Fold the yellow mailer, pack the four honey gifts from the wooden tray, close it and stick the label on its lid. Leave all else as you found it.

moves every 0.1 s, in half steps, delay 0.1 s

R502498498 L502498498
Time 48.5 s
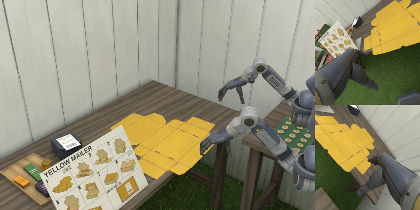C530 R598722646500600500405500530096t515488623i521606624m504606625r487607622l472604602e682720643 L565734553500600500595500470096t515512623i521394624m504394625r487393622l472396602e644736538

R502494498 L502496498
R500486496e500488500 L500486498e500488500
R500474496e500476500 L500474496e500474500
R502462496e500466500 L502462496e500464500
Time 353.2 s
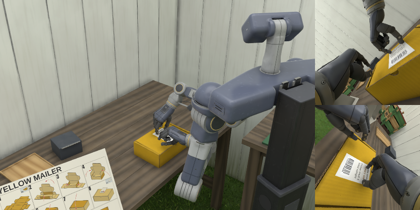C530 R507753622489599510422498437025t510519624i515575626m506543574r490540566l479539560e591711591 L507747591425564517551573455005t514468624i515439626m506456574r490460566l478461560e530732497

Rt507496501i499502500 L480546495
R496514504500494498500t507496501 L498536500
R482512507500486498500t508496501i500502500 L500520500500500498500t502506502
R492512498498488498500i501500500 L496512502500500498500t504511504
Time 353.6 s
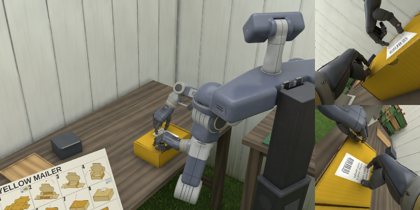C530 R506753623489599510424499435028t517517625i514577626m506543574r490540566l479539560e590710592 L501754589428567517554570453000t512458621i515439626m506456574r490460566l478461560e529731492

R515512483498494500500t501500500i501499500 Lt504515505
R534512470t499501500i500498500 Lt505517505
R542512463t502502500 Lt506519505
R545512461t501503499i500497499 Lt507521506
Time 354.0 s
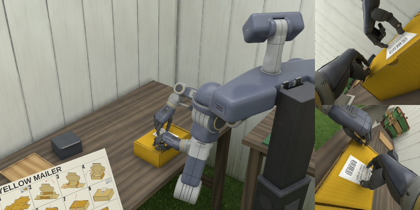C530 R509753619489599510427499431029t515515625i515576626m506543574r490540566l479539560e590711591 L501754589428567517554570453000t512458621i515439626m506456574r490460566l478461560e529731492

R544512463t501509499i501492499m500500498r500500498l500500499 Lt508523506
R544512463t502513498i501488498m500500497r500500497l501500497 Lt508524506
R544510463t502510499i501492499m500500497r500500497 Lt509526505
R541506481507502488500t503503500i500499500m500500497r500500497l501501497 Lt509527505
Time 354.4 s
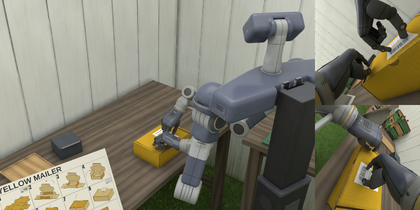C530 R519753611489599510427499432015t513525623i516566624m506543572r490540564l479539558e599720584 L500753589428567518554570453000t513459623i515439626m506456574r490460566l478461560e529731492

R538500508520504475500t502497501i499505501m500500497r500500497 Lt510529504
R510498533519504477500t500494501i499506501m500500499r500500499l500500499 Lt510531504
R475500547t500492501i500506501m500500505r500500502l500500502 Lt510532504
R452504555r500499503 Lt509533504
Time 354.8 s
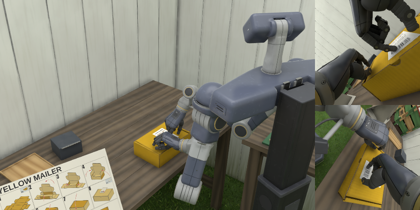C530 R523752613501598521427515434020t515523624i515573625m506543570r490540561l479540555e600722583 L500753589428567518554570453000t515460623i515439626m506456574r490460566l478461560e529731492

R447504553i500505500r500500502l500500502 Lt509534504
R445504553t500499500i499505500r500500502l500500502 Lt510536503
R445504553i499506500 Lt510537503
R462504538r500500502 Lt510538503
